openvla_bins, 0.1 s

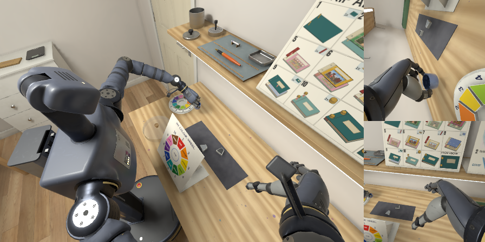R 209 126 373, -11 10 99, 94 -32 14, 96, tips 15 -12 123, 21 106 124, 4 106 125, -13 107 122, -28 104 102. L 105 -118 1142, 58 30 76, -42 -69 59, 28, tips 15 -17 124, 15 -76 125, 7 -44 63, -10 -41 57, -22 -41 52. Camera 915, -10 -62 -78

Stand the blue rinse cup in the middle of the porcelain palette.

128 128 128 128 128 128 255 128 128 128 128 128 128 128 128 128 128 128 128 128 128 128 112 119 138 127 122 120 33 128 128 128 128 128 128 128 128 128 128 127 127 128 128 128
